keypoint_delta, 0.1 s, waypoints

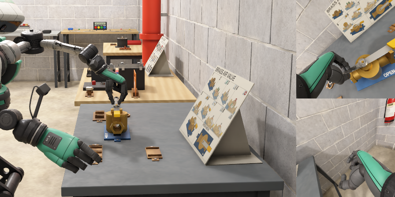R -134 395 1162, 62 60 51, 64 0 -77, 25, tips 16 19 106, 16 75 108, 6 43 74, -10 40 66, -21 39 60. L -124 418 1943, 3 100 4, -99 3 -11, 8, tips 13 -32 125, 24 -54 125, 6 -55 126, -10 -43 56, -22 -42 51. Base. Camera 534, 0 20 98, 100 0 0

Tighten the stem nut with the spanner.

R500500499497501504502502497t500500500i500500500m500500500r500500500l501500499 L506499496509499503493499497t506479493i498510496m500511495r500501501l501501501 B500500500
